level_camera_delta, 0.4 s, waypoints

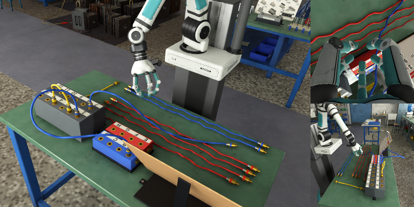R 6 642 1004, 24 89 -38, -30 -31 -90, 42, tips 0 -29 146, 28 -9 147, 17 24 146, -17 23 147, -28 -9 147. Base. Camera 798, 4 57 82, 100 -6 0

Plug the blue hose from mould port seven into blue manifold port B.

R610523453523544488500i501500500m500500500r501499500l500500500 B500500500
